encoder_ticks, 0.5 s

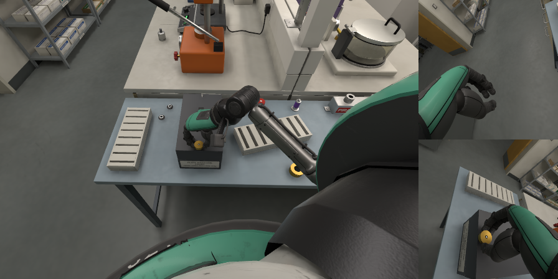R joints -8 26 -6 125 38 -76 -17, 373 -168 136, -2 1 -100, 78 62 -1, 19, tips 11 30 124, 24 63 125, 7 64 125, -10 42 56, -22 42 51. L joints -10 36 37 127 49 -92 -3, 362 430 277, 1 1 -100, -100 0 -1, 9, tips 14 -35 124, 23 -59 126, 6 -59 125, -10 -41 66, -21 -40 59. Torso joints 440. Base. Head -29 54. Camera 64 -34 630, 51 -28 -81, -48 -88 0
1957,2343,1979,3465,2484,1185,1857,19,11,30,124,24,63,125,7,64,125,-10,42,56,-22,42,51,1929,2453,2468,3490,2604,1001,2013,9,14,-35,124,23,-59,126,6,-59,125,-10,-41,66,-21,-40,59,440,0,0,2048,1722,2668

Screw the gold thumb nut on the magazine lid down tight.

1910,2242,1951,3525,2200,1160,2104,0,27,61,110,21,47,119,6,47,119,-11,43,56,-22,42,51,1927,2451,2472,3489,2606,1002,2009,8,14,-35,124,23,-59,126,7,-59,125,-10,-41,66,-21,-40,59,441,0,0,2048,1722,2667
